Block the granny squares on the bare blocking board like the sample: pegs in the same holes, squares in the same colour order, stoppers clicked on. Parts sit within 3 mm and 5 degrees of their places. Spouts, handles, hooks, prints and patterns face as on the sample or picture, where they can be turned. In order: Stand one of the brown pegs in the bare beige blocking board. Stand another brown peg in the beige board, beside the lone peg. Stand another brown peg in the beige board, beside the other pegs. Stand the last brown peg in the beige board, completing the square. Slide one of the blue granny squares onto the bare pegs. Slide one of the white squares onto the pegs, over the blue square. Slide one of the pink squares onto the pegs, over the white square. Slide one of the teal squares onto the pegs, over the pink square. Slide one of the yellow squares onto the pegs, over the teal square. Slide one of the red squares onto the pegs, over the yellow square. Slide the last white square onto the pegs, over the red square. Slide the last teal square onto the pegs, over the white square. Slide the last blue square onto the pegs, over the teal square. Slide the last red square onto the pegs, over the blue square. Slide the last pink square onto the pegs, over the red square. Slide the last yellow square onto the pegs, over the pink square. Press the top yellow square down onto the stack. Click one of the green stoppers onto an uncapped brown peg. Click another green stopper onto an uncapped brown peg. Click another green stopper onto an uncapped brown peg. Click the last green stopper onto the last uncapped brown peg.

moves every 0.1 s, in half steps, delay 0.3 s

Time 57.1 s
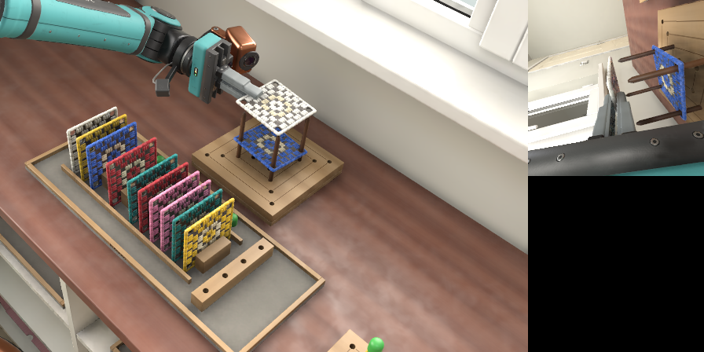C544 R516659462583509445493600506005

R502522496
R502532496
R500536497
R499546499
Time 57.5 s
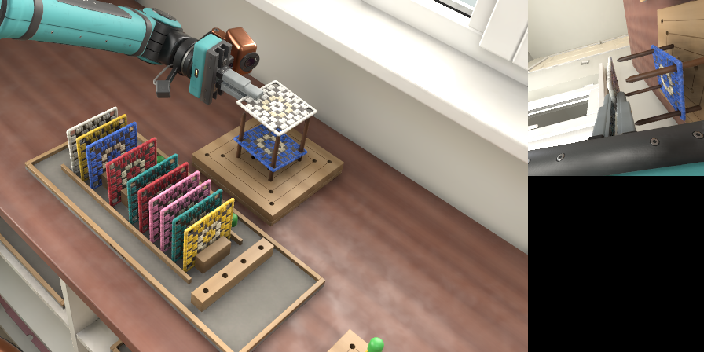C544 R516661461583509445493600506005

R499560499
R500570500505500503500
R500574500
R499564498
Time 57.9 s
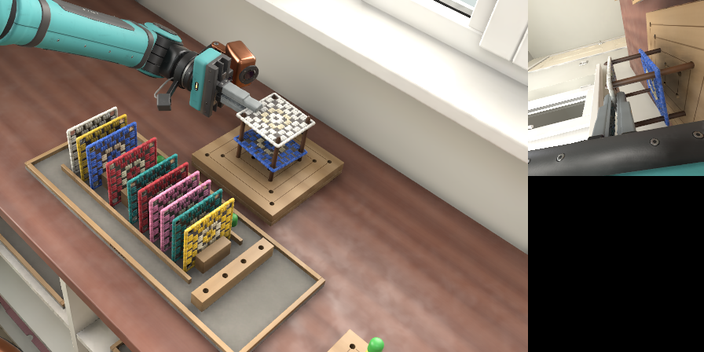C544 R517668461583508445494600505005

R499548499503500503540
R499528499
hold
hold
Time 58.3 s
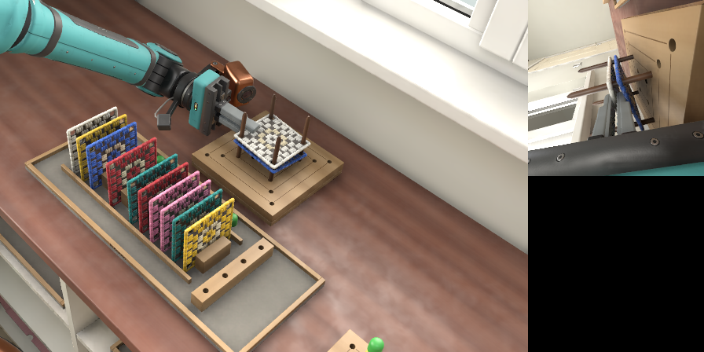C544 R517679461583510445493600507005

hold
hold
hold
hold
R499500499
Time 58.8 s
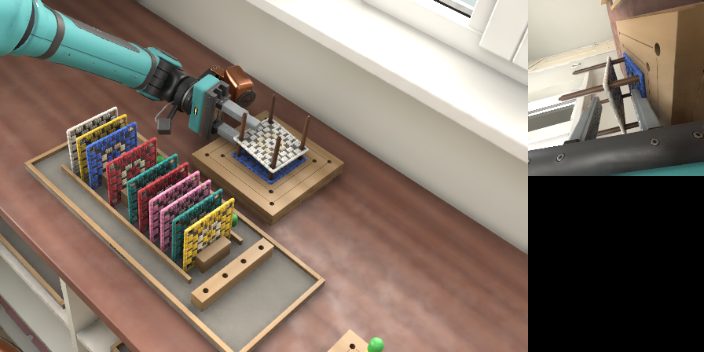C544 R517681461583510445493600507043

R496494501
R487490509
R475486520
R466478527
R466468528503500500471
R474458522507500505500
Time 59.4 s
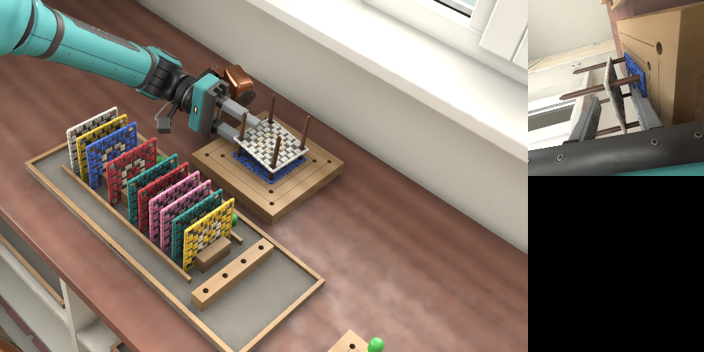C544 R516681462583510445492599507045

R482448513511500512500
R491434506517500520500
R492422500525500526500
R490422492530500530500
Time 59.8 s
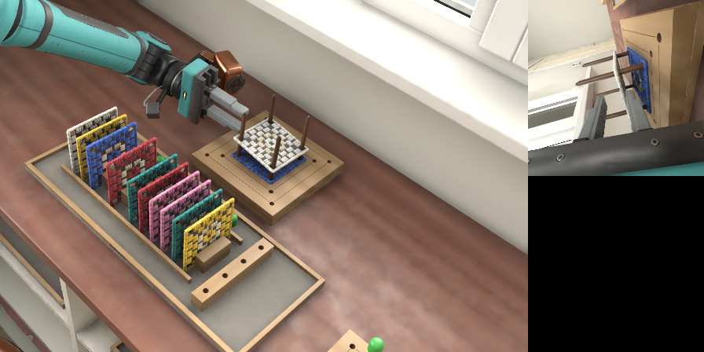C544 R511676467583512445491599509018

R484426482531500531500
R476440468531500534500
R469452455532498533500
R464462446531498534500
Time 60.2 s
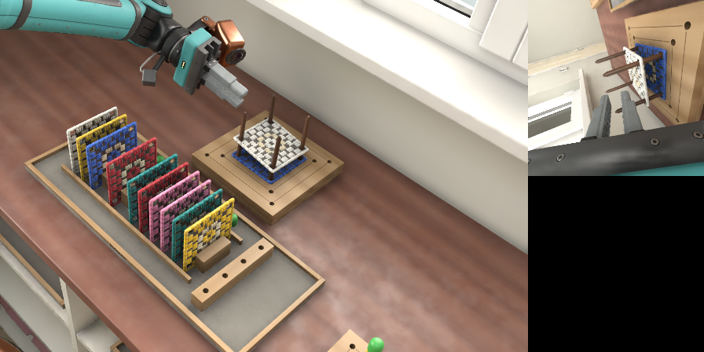C544 R509664467580531448477595522016

R461468440531500534500
R463476439531500534500
R465484438531500534500
R466496433530500532500
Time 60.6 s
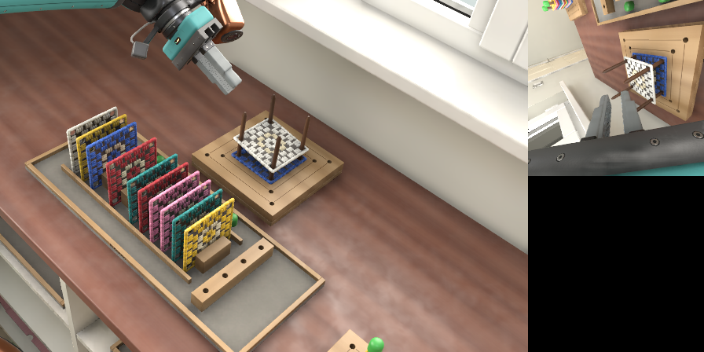C544 R504655460571556457458582538016

R469508431530500532500
R471518429531500534500
R472522428531500534500
R472524428531500534500
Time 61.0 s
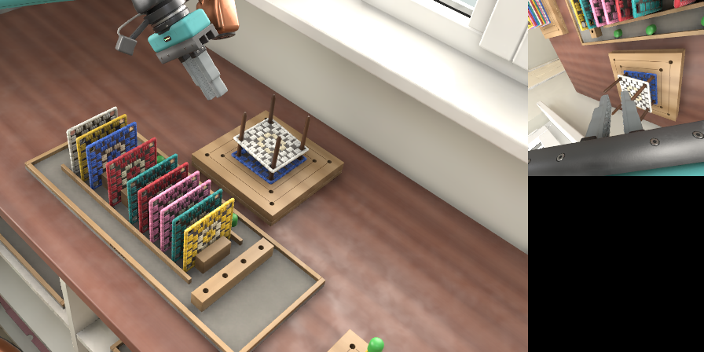C544 R498652449557576469443563552016

R474524427531500534500
R474524427531500534500
R470526425530500533500
R463534423527500530500
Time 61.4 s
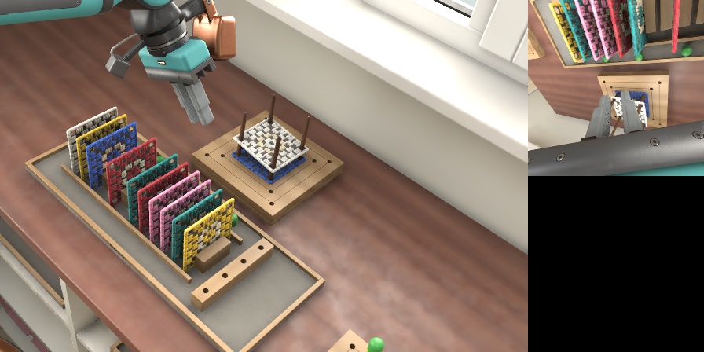C544 R493656437539591486432539562016

R458538424523500525500
R462536434516500518500
R470528452511500512500
R481516474
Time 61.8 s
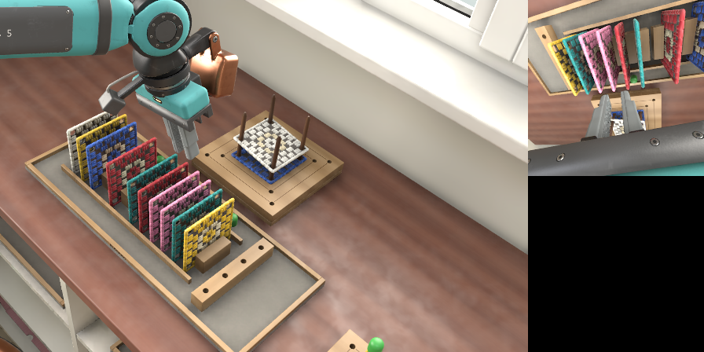C544 R488661423520598503427513567016

R491506487501502504500
R496500496
hold
hold
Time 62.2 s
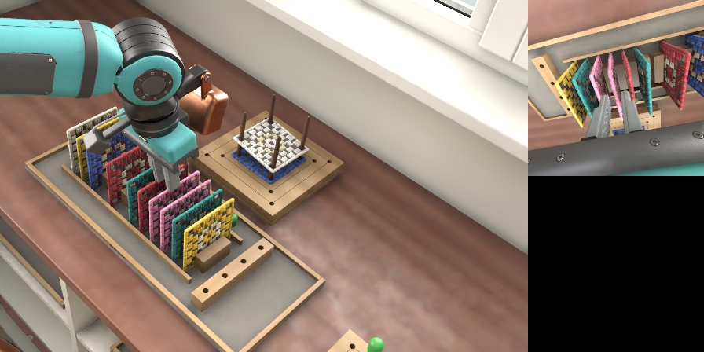C544 R483667414511599512426500567016

R501514501
R504530504
R505540506
R504536504
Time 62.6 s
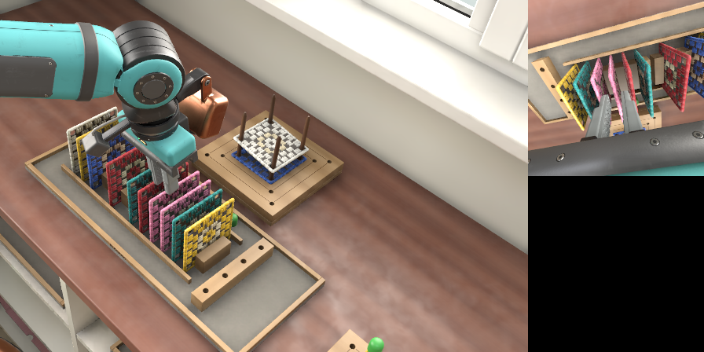C544 R482667414510599511426500568016

R501522501
R500510500
hold
hold
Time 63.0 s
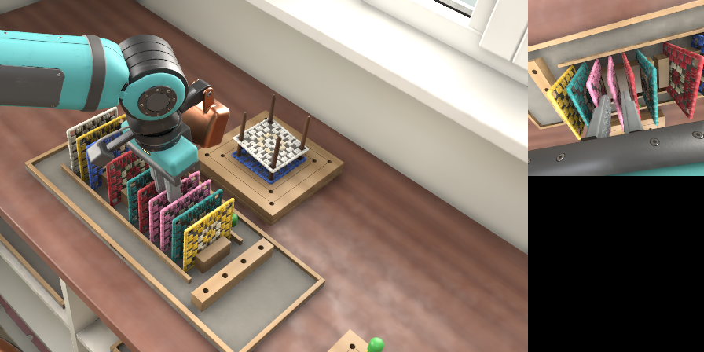C544 R483674415510599511426500568016

R499498499500500500484
hold
hold
hold
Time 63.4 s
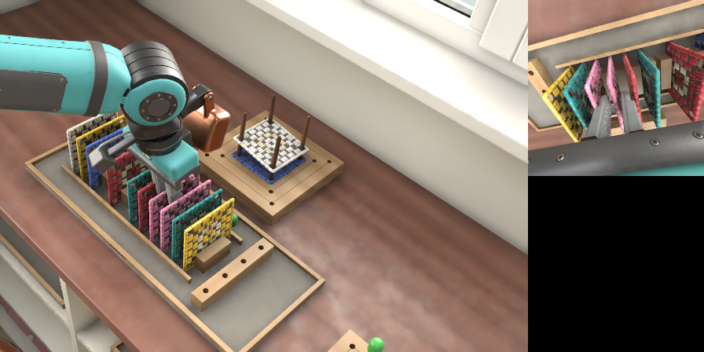C544 R483675415510599511426500568016

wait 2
R499480499
R499462499
R497436500
R501420504499500496500
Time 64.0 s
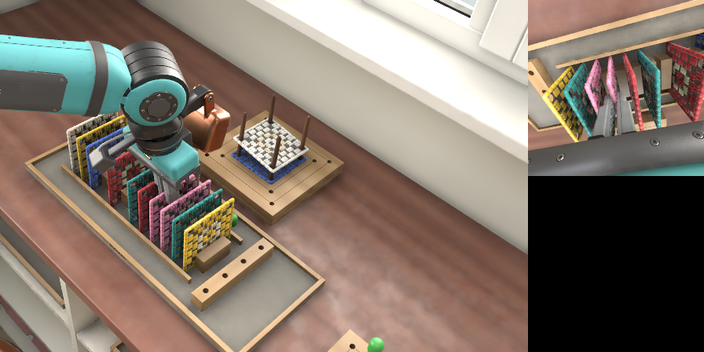C544 R484675415510599511426500568005

R509410516493500493500
R520406531488500487500
R531404545482500481500
R537406552478500476500
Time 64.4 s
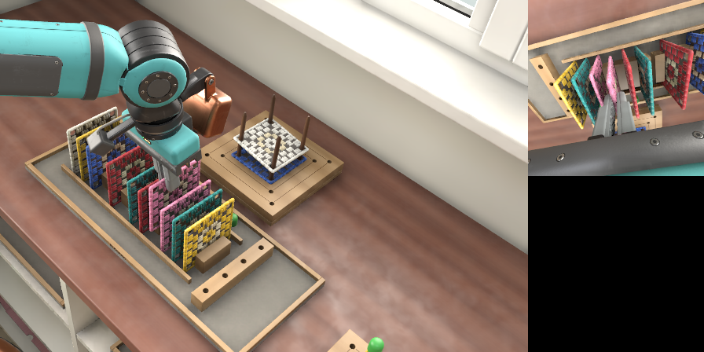C544 R484666415511599511426500568005

R540420555476500471500
R540440555473498468500
R537466552472498466500
R536486548470500468500
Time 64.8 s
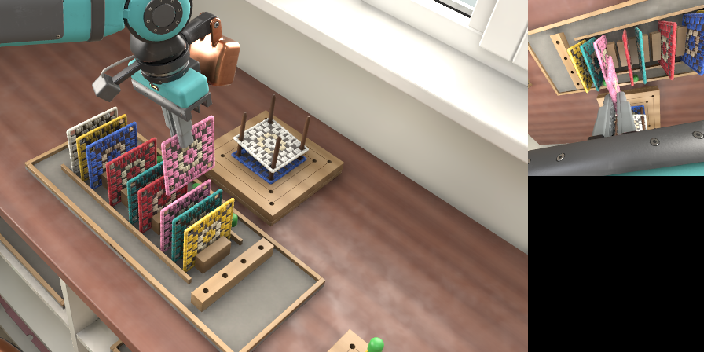C544 R489649422521598501427514567005

R535496544470500467500
R533500543469500466500
R532500544469500466500
R532500544469500466500
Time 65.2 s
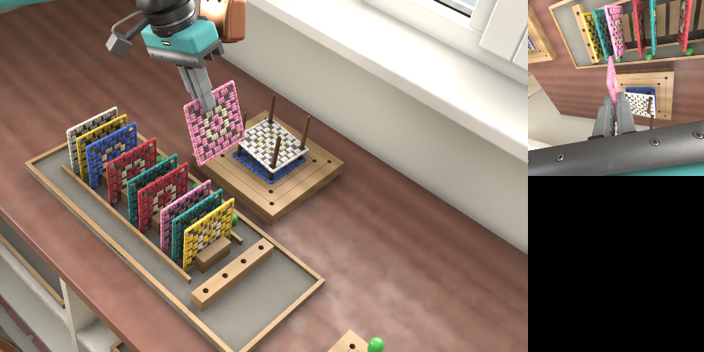C544 R496642431539591485432540562005

R532500544470500468500
R532502544472500466500
R531506542470498465500
R529514544469498466500
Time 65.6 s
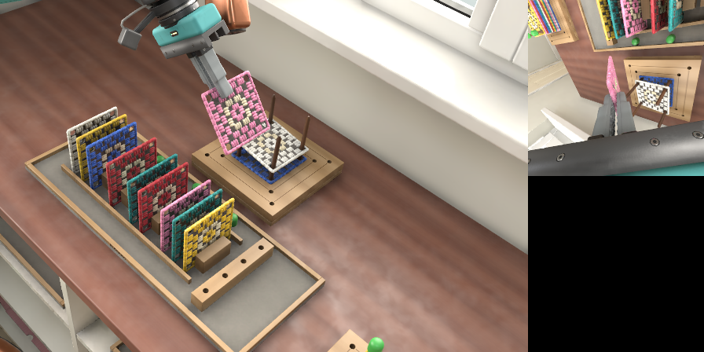C544 R502642439556576469443564552005

R528522542469500466500
R528532542469500466500
R526542541470500467500
R524550538470500468500
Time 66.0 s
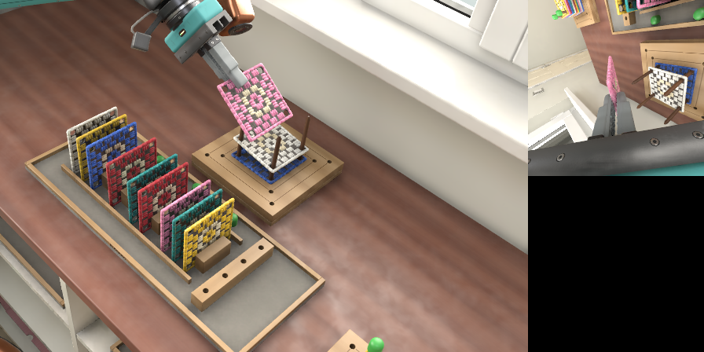C544 R508644447570556457458582538005

R522550536470500467500
R521548535472500469500
R516538529477500475500
R510528520484498482500
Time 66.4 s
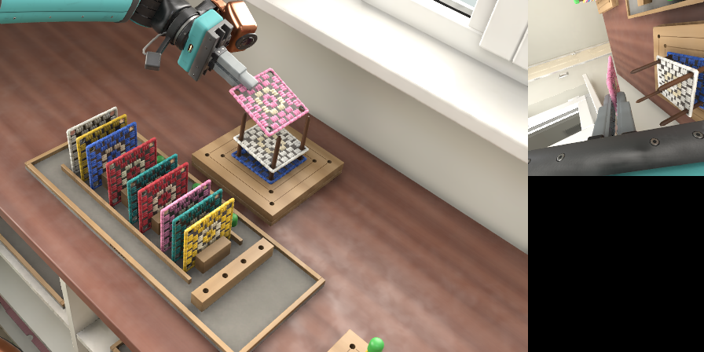C544 R513651455579532448476595522005

R504514510
hold
hold
hold
